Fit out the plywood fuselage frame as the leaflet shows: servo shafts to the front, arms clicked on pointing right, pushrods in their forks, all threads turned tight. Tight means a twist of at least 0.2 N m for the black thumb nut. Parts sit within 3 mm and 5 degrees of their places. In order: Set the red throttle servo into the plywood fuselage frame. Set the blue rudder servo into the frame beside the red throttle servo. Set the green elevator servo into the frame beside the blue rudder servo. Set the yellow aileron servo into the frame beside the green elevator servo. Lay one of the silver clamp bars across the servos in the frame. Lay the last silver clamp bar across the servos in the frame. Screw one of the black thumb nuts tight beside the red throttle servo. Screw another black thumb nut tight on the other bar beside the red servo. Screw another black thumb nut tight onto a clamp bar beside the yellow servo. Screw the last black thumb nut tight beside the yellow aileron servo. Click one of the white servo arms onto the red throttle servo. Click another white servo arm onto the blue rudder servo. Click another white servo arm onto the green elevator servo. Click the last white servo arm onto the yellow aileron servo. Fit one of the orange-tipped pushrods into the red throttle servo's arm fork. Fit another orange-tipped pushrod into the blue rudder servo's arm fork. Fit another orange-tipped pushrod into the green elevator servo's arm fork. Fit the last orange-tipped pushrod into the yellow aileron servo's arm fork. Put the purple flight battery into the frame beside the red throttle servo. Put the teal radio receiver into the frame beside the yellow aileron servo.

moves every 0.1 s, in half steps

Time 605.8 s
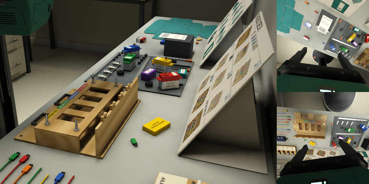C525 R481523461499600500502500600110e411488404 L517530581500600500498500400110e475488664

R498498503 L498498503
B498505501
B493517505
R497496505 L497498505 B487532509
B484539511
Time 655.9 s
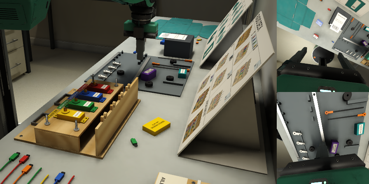C525 R505591512500600500597500477000e456509441 L509530604500600499501499400110e464488685

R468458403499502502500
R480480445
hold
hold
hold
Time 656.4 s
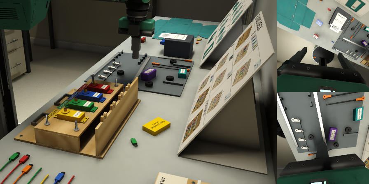C525 R502587502499600500597501477000e445509432 L510530604499600500502500400110e464488685

hold
R498498503
R502496515
R507498530500500500526
R515504556500498500500
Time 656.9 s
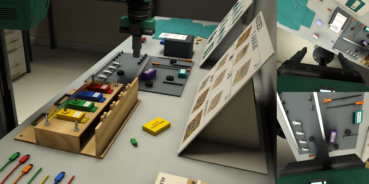C525 R503587506499600500597501477010e447508434 L509530603500600500502500400110e464488685

R521514576
R523528580500498500500
R519538568e556506554
R510538541
R503530518
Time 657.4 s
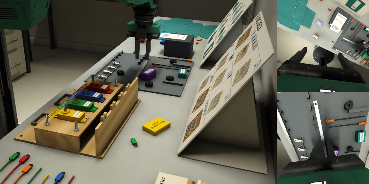C525 R508595522499600499598501478026e461509447 L510530604499600500501500400110e464488685

R498516503
R497504501
hold
hold
R499506502
R499516502
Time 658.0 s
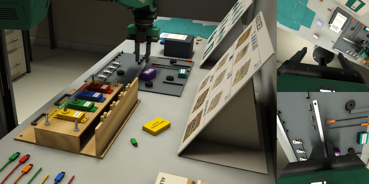C525 R508598522499600500598501478026e462511448 L509530604500600500502500400110e464488685

R499526502
R500528500
R498524499
R497518501
R499510502
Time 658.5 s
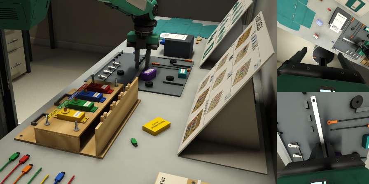C525 R508604522499600500598501478026e464514449 L509530604500600500502500400110e464488685

R500506500
hold
hold
R497498501500500500474
hold
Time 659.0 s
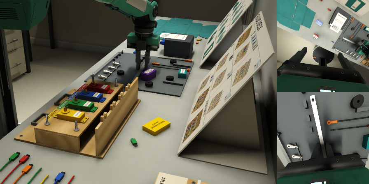C525 R508605522499600500598501478011e464515449 L509530604500600500502500400110e464488685

hold
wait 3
R497484501
R496468495
R491446476
R484434453
